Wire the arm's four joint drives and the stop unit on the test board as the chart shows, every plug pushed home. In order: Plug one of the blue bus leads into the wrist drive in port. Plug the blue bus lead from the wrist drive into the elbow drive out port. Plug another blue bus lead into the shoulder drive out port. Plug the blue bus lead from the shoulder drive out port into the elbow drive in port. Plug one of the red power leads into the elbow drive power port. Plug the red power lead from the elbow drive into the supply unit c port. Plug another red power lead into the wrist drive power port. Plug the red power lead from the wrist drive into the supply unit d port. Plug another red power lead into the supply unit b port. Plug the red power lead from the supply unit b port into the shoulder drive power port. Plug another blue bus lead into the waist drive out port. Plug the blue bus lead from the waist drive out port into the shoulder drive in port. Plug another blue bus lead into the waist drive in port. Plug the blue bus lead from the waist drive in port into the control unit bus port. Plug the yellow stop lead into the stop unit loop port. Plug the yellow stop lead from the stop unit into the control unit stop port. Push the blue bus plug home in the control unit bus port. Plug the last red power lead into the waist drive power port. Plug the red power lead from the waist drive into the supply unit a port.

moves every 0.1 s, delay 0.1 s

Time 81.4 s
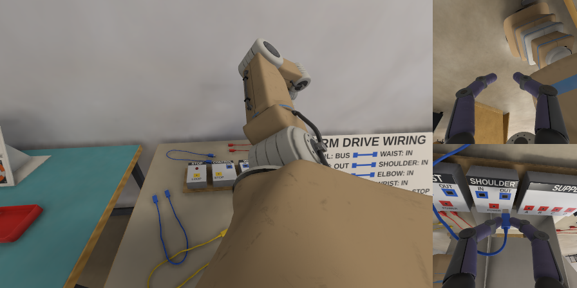C538 R574598364511586451599496515009t500489645i500514646e529516359 L429565187519598488567496574028t500523646i500478647e418495140 E435538

hold
R501507499502499501500
R501516499503499501500
R501516498503499501500
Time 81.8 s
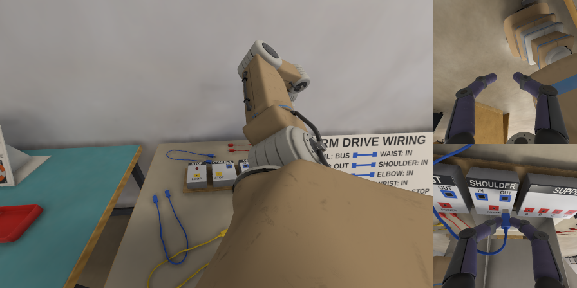C538 R574601364511587452599497516009t500489645i500514646e529517360 L429565187519598488567496574028t500523646i500478647e418495141 E435538

R500512498503499501500
R500508498
R500506499
R500505499501500500500
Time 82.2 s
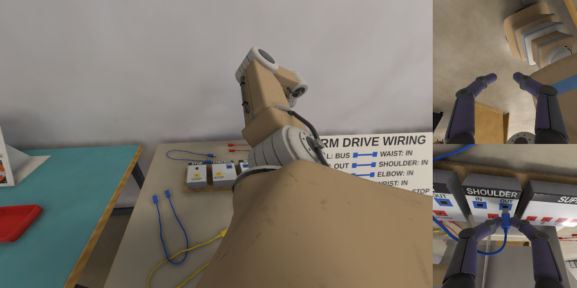C538 R574606364510588455599497516009t500489645i500514646e528521361 L429565187519598488567496574028t500523646i500478647e418495140 E435538

R501505499
R501504499
R500503499
R500502499
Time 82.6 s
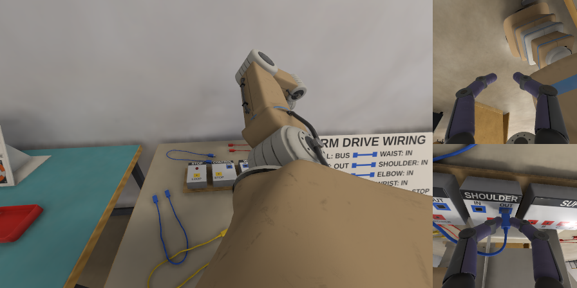C538 R574609364510589455599497516009t500489645i500514646e528522361 L429565187519598488567496574028t500523646i500478647e418495141 E435538

hold
hold
hold
hold
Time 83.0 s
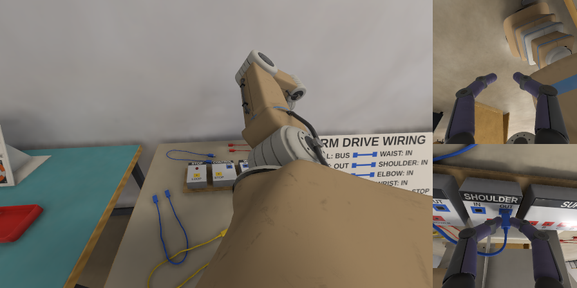C538 R574609364510589455599497516009t500489645i500514646e528523361 L429565188519598488567496574028t500523646i500478647e418494141 E435538

R501505498e500500500
R501511496
R500513496
R501514495t500530481i500454467
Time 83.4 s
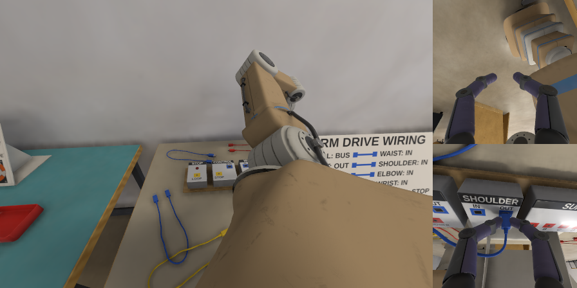C538 R574611364511589455599496516008t500489644i500514645e529523362 L429565188519597488567496574028t500523646i500478647e418494141 E435538

R500512496
R500511497
R500510499
R500509500
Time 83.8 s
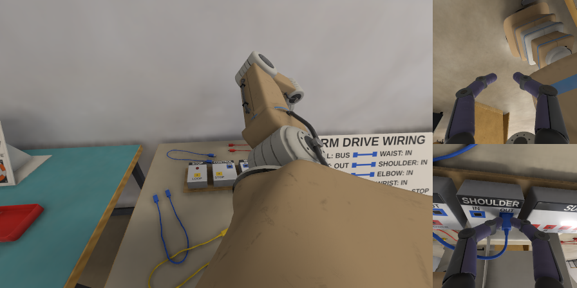C538 R574612364511589455599496517008t500490643i500515645e529524362 L429565188519598488567496574028t500523646i500478647e418494141 E435538

R501505499
R501501499
R501501499
hold
